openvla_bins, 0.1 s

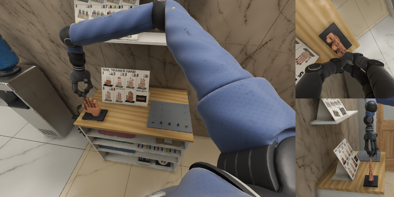R -427 -36 770, -21 74 64, -74 30 -60, 0, tips 0 -7 176, 15 7 178, -15 5 177. Head -26 43. Camera 744, 0 -72 -69

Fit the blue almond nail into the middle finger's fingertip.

128 128 128 128 128 128 0 128 128 128 128 128 128 128 128 128 128 128
